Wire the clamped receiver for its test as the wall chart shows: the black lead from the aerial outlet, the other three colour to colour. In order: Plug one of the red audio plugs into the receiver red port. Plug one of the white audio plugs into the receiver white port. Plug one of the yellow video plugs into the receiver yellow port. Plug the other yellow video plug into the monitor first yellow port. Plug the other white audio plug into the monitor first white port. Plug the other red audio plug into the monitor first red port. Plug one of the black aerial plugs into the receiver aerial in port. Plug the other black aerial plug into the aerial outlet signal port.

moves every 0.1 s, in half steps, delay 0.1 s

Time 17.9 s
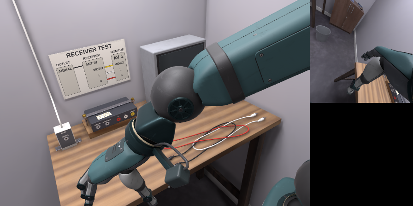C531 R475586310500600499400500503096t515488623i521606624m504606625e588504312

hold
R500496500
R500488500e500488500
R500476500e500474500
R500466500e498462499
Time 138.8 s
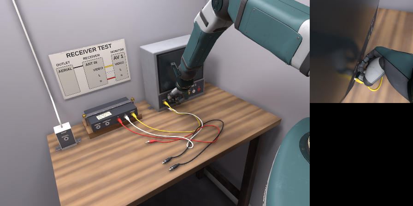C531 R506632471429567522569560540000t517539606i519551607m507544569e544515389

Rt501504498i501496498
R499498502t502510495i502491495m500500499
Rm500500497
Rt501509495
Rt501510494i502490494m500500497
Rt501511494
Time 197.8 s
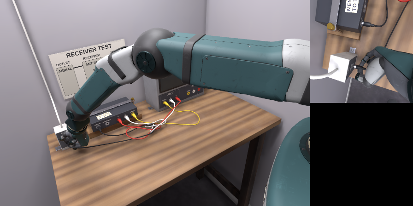C531 R402631404413548513549585519001t518535606i520556608m506545562e497532353

Rt502517490i502484489
R496498502t503520488i503481487
R498500503500500500500i504482487
R497498505
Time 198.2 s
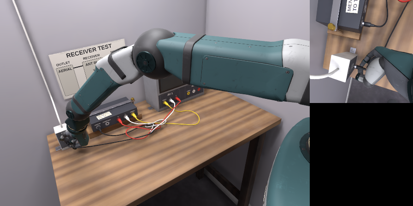C531 R402630405413548513549585519000t517535606i519556608m506545563e497533353

R495498509
R491498511
R491498511
R490498513
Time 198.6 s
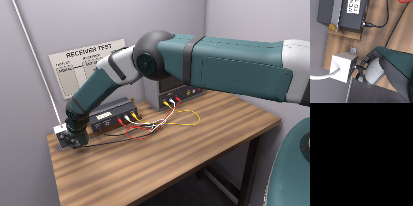C531 R401630405413548513550585519000t516535606i518556608m506545563e497533354

R490496513
hold
R492498509
hold
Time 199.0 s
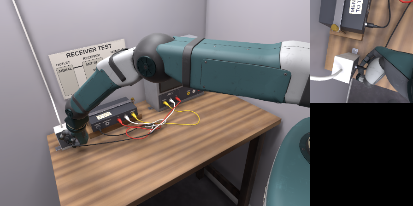C531 R401630407413548514550585519000t516536606i518556608m506545563e497535354

R494498510500500500500
R492498509
R491498511
R490498510
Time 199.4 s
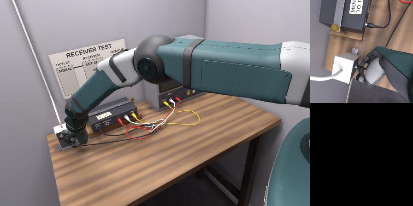C531 R400630407413548513550585519000t515536606i518556609m506545563e497536354

hold
R492498509
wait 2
R494498506
R497498501
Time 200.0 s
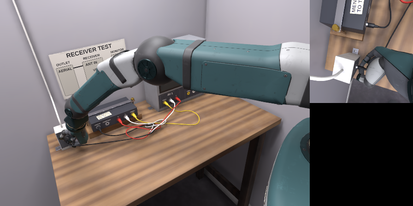C531 R400630407413548514550585519000t514536605i518556609m506545563e497536354

R501498498
R502498497500498500500
R502500497
hold
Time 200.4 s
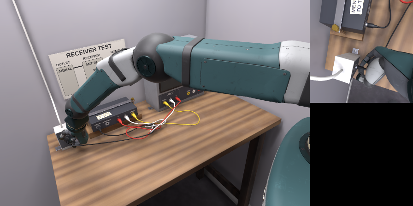C531 R400630407413548513550585519000t515536606i518556609m506545563e497535354

hold
R500500496t505517490i504483488m500500501
Rt503508497i501493494m500499505
R501498498t502497501i500505498m500499509
Rt501493500i499510499m500499506
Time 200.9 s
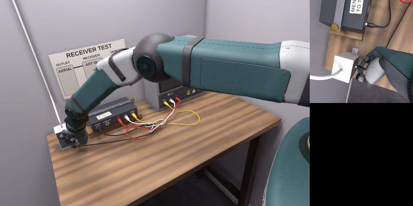C531 R400630407413548513550585519000t516535606i518556609m506544564e497535354

Rt501491501i499510500m500500503
R502500501t500494500m500500502
Rt500498500i500502500m500500504
Ri500499500
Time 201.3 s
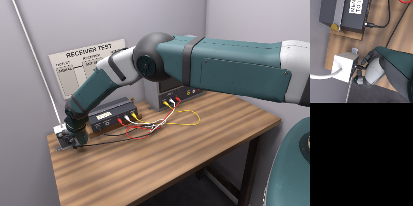C531 R401630406413548513550585519012t517528607i517566608m506543571e497534354

R503498499
R508496498
R519488490
R533480482
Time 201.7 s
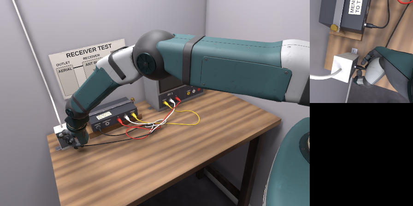C531 R401630406413548513550585519012t517528606i518566608m506543574e497533354

R545464470
R553448454500498500500
R556436438500494500500
R555432423501492498500
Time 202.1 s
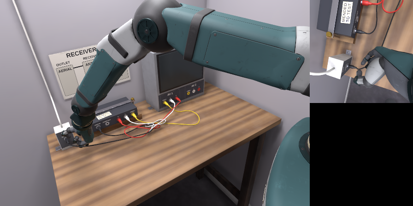C531 R409624401413548513549585519012t517528606i518566608m506543574e500516352

R545442429498494499500
R531460446498494499500
R518478469
R505490487
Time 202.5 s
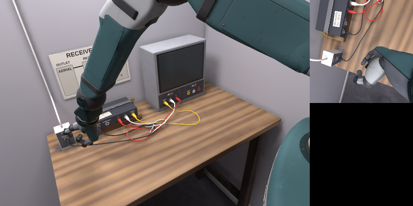C531 R420610385412547509548585522012t517528606i518566608m506543574e506497345

hold
R498500499
hold
hold
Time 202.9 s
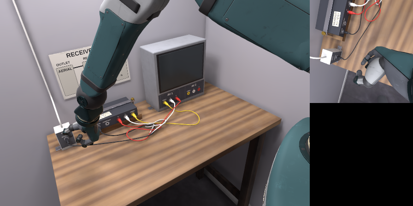C531 R421609384413548508548585522012t517528606i518566608m506543574e507495344

hold
hold
hold
hold
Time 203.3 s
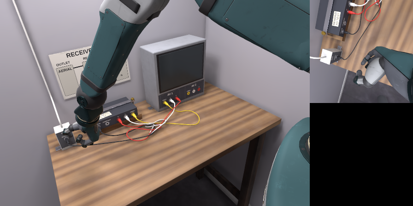C531 R421609384413548508548585522012t517528606i518566608m506543574e507495344

hold
hold
hold
hold
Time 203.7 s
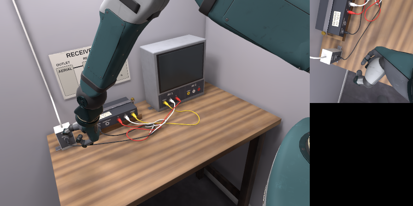C531 R421609384413548508548585522012t517528606i518566608m506543574e507495344

done
